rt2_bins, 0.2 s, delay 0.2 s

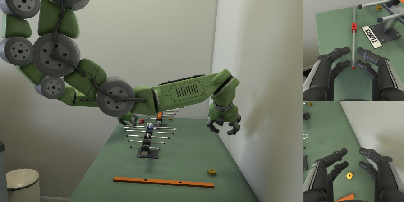R 606 -333 175, 64 30 -71, 42 -91 0, 26, tips 18 -21 147, 18 21 147, -18 21 146, -18 -21 147. L 642 267 36, 70 30 -64, 39 -92 -1, 15, tips 18 15 147, 18 -16 147, -18 -16 147, -18 16 146. Base. Camera -179 -788 444, 66 72 -20, 74 -67 4

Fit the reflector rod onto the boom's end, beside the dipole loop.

0 128 128 128 128 128 128 203 128 128 128 128 128 128 128 128 128 128 128 128 128 128 128 128 128 128 255 128 126 128 128 130 128 128 130 128 128 126 128 128 128 128
